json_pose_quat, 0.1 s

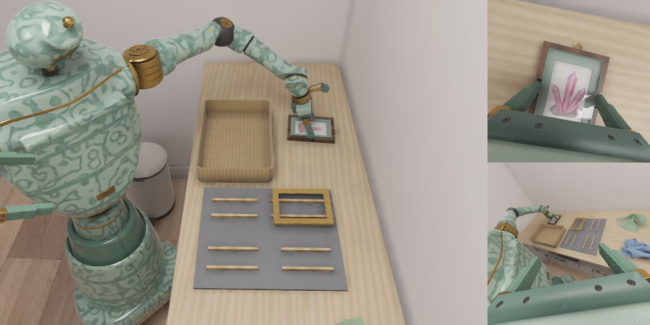R 389 -181 475, 12 85 -51, 97 -22 -14, 110. L 334 733 30, 26 23 -94, 64 -77 -1, 105. Base. Camera 994 -254 1028, -50 48 -72, 70 72 0
{"right": {"position": [0.389, -0.181, 0.475], "rotation": [0.353, -0.699, -0.514, -0.349], "gripper": 0.110}, "left": {"position": [0.334, 0.733, 0.030], "rotation": [0.065, -0.925, -0.336, -0.165], "gripper": 0.105}, "base": [0.000, 0.000, 0.000]}

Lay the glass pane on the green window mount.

{"left": {"position": [0.334, 0.733, 0.029], "gripper": 0.101}}
